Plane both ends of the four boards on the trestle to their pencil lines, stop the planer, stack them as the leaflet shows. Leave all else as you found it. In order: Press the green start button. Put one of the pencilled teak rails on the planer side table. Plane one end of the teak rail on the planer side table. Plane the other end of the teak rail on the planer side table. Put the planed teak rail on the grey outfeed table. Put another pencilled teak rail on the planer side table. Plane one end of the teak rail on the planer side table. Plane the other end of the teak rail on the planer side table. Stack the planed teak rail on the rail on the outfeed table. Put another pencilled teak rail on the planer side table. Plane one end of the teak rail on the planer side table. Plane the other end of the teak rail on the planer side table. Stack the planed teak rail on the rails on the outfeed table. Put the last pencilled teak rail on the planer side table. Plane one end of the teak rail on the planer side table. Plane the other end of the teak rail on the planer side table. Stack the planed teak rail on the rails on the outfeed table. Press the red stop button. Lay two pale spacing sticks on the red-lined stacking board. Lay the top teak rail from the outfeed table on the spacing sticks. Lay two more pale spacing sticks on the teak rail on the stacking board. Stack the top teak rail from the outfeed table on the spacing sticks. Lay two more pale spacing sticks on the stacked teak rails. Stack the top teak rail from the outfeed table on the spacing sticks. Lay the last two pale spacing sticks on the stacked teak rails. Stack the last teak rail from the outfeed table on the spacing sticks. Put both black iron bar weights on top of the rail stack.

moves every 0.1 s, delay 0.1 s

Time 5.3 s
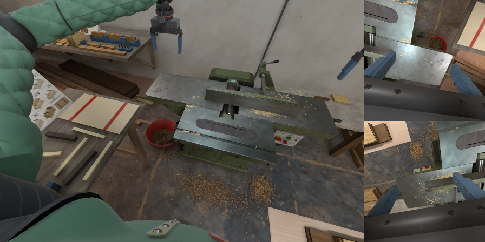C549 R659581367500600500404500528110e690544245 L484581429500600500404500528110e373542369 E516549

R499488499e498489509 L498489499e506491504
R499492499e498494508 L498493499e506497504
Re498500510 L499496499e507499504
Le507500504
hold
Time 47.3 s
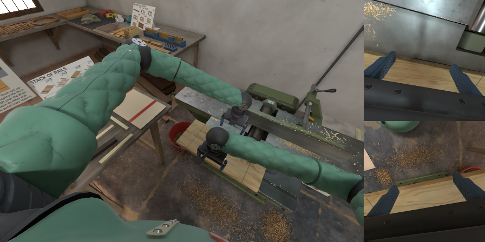C549 R534677333500600500419500559110e648631282 L571677385500600500581500441110e457566386 E516549

R505526502 L499526493e509520496
R505518506 L493517491
R506505509 L491504490
R505499508 L492499491
R504497506 L494497491
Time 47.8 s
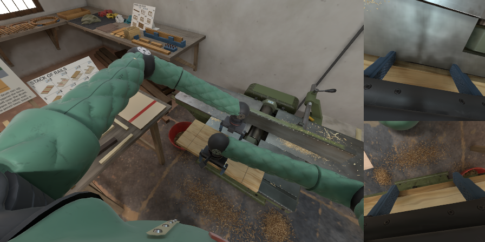C549 R537687335500600500419500558110e649633278 L570687381500600500581500442110e458572385 E516549

R507488505501499499500 L495489490499499501500
R512480503501497499500 L496481489498497501500
R529481493502488499500 L500482486498489501500
R546488482503480499500e541467474 L503491481498480501500e508503498
R556493478503477499500e546461465 L506496476498477501500e511507498
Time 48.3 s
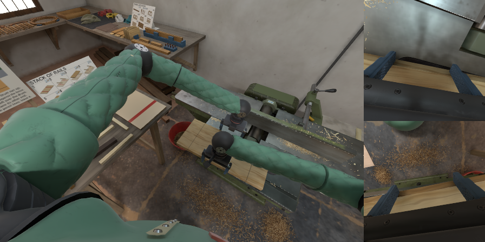C549 R540683332499600498416500554110e654629275 L571683381501600502584500446110e457570385 E516549

R557494480503476499500e543461461 L507496474497476500500e510509497
R556494483503476499500e538460459 L506497472497477500500
R554493486503476499500e534460458 L506497470497477500500
R553493488503477500500e529461458 L506496468497477499500
R552493490503476500500e527461457 L508496465497477499500
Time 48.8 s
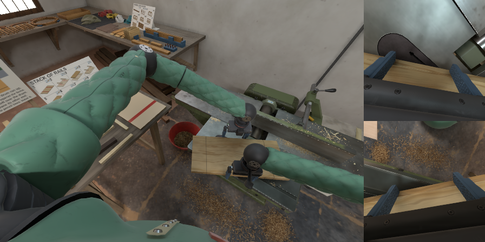C549 R568683318500600497400500509110e676608252 L574682375499600503600501491110e461571385 E516549

R553494491503476500500e523461457 L510496462497476499500
R552493493503476500500 L511495460497476499500
R550493495504476500500 L512495458497476498500
R547493498503477501500 L514495457498477498500
R549494499503476501500 L519496456498477498500
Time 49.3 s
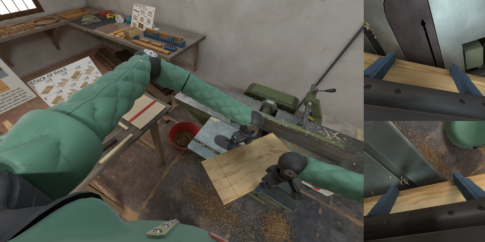C549 R600683308501600498409500458110e687588228 L577682360498600502591501542110e464575384 E516549

R550496500503477501500 L525496455497478498500
R553498501503478501500 L533498454497478497500e537520487
R552499503503481502500 L539500459498481497500e541518485
R540502509503487502500 L537503473498487498500
R525505514502493502500 L531504488498494498500
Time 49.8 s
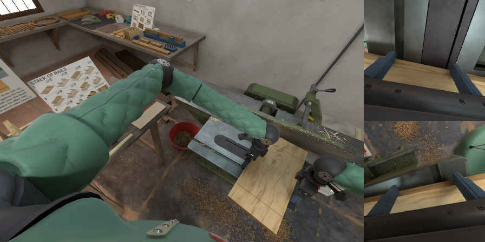C549 R632684305501600498436500423110e690573209 L588684342498600501564500577110e478582379 E516549

R509503515502498501500 L520502497498498497500
R500500511 L511500498
R496500509 L507500498
R498501509 L508501499
R500501511 L509501501
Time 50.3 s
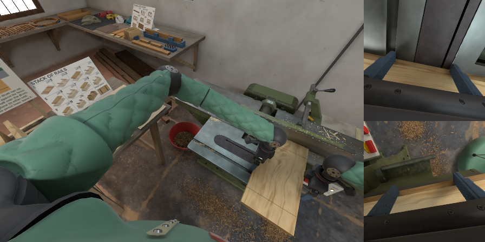C549 R642687308501600498442499419110e690573209 L596687343498600500558501581110e484586377 E516549

R500500512 L510501503
R499500511 L509501502
R498500509 L507500500
L506499498
hold
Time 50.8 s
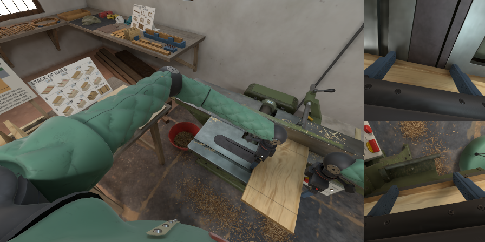C549 R644687312501600499441499419110e691574211 L598687346499600500559501581110e485587377 E516549

hold
hold
hold
R492499506 L503499498
R490499508 L500499500
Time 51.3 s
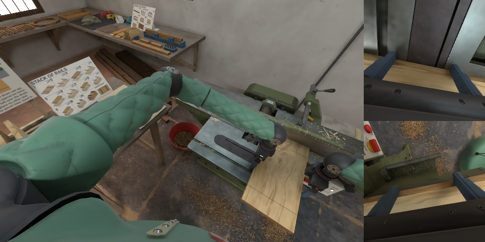C549 R645687312501600499441500419110e691574211 L598687346499600500559501581110e485587377 E516549

R486499510 L496499502
R482499512 L493498504
R480498513e500507517 L491498505
R480498513 L491498505
R481498512 L492498504e498499501
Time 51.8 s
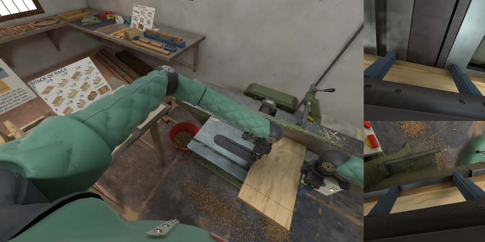C549 R641687315501600499441500419109e690576215 L594687349499600500559501581110e479587379 E516549

R482498511 L493498504
R482498511 L494498503
R482498512 L493498504
R481498513 L491498505
R479498514 L490498506
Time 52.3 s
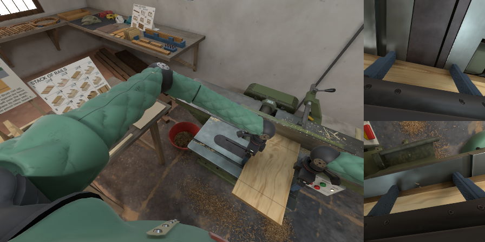C549 R636687318501600499441500419110e690578220 L589687352499600500559501581110e474585380 E516549

R478498514 L489498507
R477498515 L488498507
R477498515 L488498508
R477498516 L487498508e492499502
R477498517 L487498508
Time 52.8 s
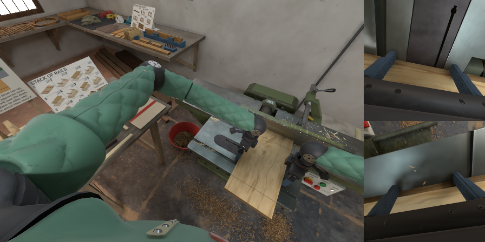C549 R628687324501600499441500419110e689583227 L581687358499600500559501581110e466584382 E516549

R476498517 L487498509
R476498517e495509524 L487498509
R477498517 L487498509
R477498517 L487498508
R477498517 L487498509
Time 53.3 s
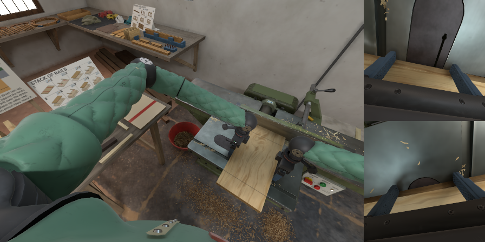C549 R620687330501600499441500420110e687586236 L573687364499600500559501581110e458582384 E516549

R477498516 L487498508
R477498516 L488498508
R477499516 L488498509e493499501
R477499516 L488498509
R477499517 L487498509
